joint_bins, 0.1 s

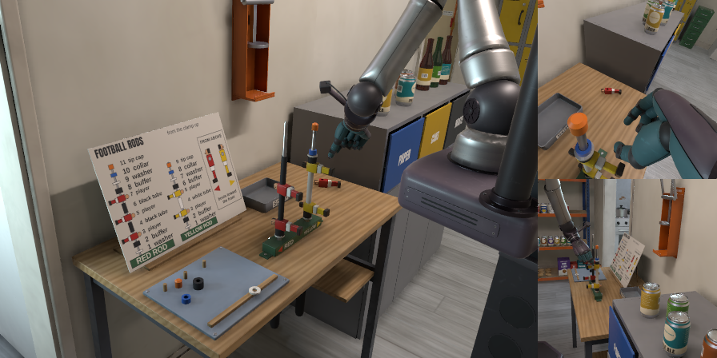R joints 28 40 50 135 71 -63 2, 449 2 224, 39 13 -91, 36 -93 2, 16, tips 15 25 124, 15 69 125, 7 43 74, -10 40 66, -21 39 59. Torso joints 721. Base. Camera -320 895 652, 69 -60 -41, -64 -77 4

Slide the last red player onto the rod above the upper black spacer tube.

135 137 120 120 109 137 123 43 128 128 128 128 128 128 128 128 128 128 128 128 128 128 128 128 128 128 128
